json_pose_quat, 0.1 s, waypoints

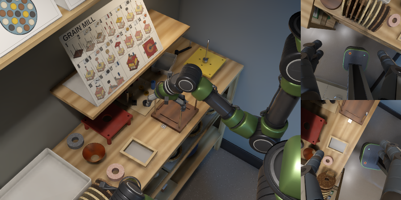R 477 -268 317, 7 -25 -97, -96 -27 0, 118, tips 0 -68 146, 12 67 146, -12 67 146. L 477 180 316, 20 1 -98, 6 -100 0, 118, tips 0 68 146, 12 -67 146, -12 -67 146. Base. Camera 236 638 1427, 21 -62 -76, -94 -33 1
{"right": {"position": [0.477, -0.268, 0.317], "rotation": [0.081, 0.790, -0.598, 0.105], "gripper": 0.118, "thumb": [0.000, -0.068, 0.146], "index": [0.012, 0.067, 0.146], "middle": [-0.012, 0.067, 0.146]}, "left": {"position": [0.477, 0.180, 0.316], "rotation": [0.004, -0.994, -0.028, -0.103], "gripper": 0.118, "thumb": [0.000, 0.068, 0.146], "index": [0.012, -0.067, 0.146], "middle": [-0.012, -0.067, 0.146]}, "base": [0.000, 0.000, 0.000]}

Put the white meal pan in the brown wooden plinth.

{"right": {"position": [0.476, -0.266, 0.317], "rotation": [0.080, 0.792, -0.596, 0.105]}, "left": {"position": [0.477, 0.182, 0.316], "rotation": [0.006, -0.994, -0.024, -0.103], "gripper": 0.117}, "base": [0.003, -0.015, -0.014]}
